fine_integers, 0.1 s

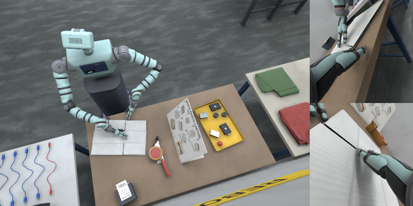R 541 47 -7, 11 2 -99, 60 80 8, 39, tips 57 76 71, 29 123 78, 4 132 82. L 358 201 -12, 4 -3 -100, -83 55 -5, 40, tips 58 -73 73, 28 -122 80, 6 -129 85. Base. Camera 1021 288 1480, -42 8 -90, 22 97 -2
54066,4715,-696,9635,28864,755,3919,5650,7560,7080,2929,12269,7825,441,13208,8179,35797,20071,-1222,-14701,27510,-767,3959,5798,-7325,7262,2836,-12159,7987,555,-12927,8550,0,0,0

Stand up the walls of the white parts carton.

54104,4613,-1239,9642,28733,350,4499,5644,6931,7787,2926,12284,7842,496,13173,8211,37096,20002,-1074,-14721,27516,-745,4059,5731,-7291,7326,2864,-12311,7867,455,-13327,7950,10,-3,-2
